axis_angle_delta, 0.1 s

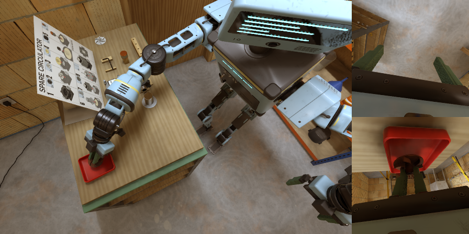R 811 -95 84, 63 13 -76, -20 98 0, 15. L 307 463 231, 0 0 -100, 0 100 0, 110. Base. Camera 646 215 838, -26 -32 -91, -81 59 3

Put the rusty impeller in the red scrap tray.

right position: 0.0 0.0 -0.6; rotation: 0.36 0.84 0.42 0.1; gripper: 1.0
left position: 0.0 0.0 0.0
base: 0.0 0.0 0.0
